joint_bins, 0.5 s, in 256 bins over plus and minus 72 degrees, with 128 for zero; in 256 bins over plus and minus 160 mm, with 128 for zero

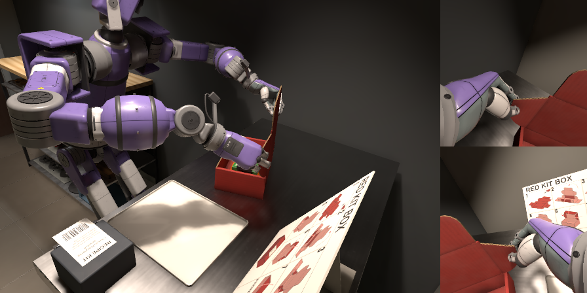R joints 109 49 -92 95 58 -32 98, 649 -100 171, 22 73 -65, 96 -29 0, 0, tips 14 39 123, 22 50 125, 6 53 125, -10 40 61. L joints 91 67 -71 118 34 -55 124, 587 215 171, 50 -57 -65, -75 -66 0, 0, tips 14 -39 124, 25 -49 125, 7 -53 126, -10 -40 60. Torso joints 456. Base. Camera 818 -703 558, -37 78 -50, 89 46 5

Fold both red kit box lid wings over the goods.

117 122 138 156 82 73 186 1 128 128 128 128 128 128 128 128 128 128 129 125 128 106 124 142 106 69 164 0 129 128 128 128 128 128 128 128 128 128 127 125 128 128 128 128
